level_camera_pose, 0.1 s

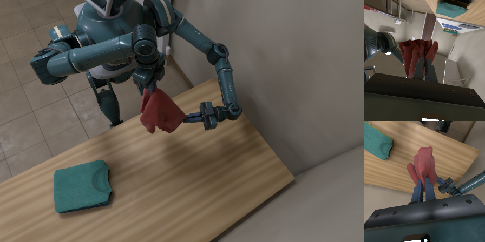R -42 701 460, 7 100 -3, 46 0 89, 7. L 92 917 453, -98 3 -19, 19 0 -98, 6. Base. Camera 2010, 7 90 43, 100 -8 0
R490675365507600497546500589007 L523729363402503481519500402006 B500500500

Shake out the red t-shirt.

L523729363402503481519500402001
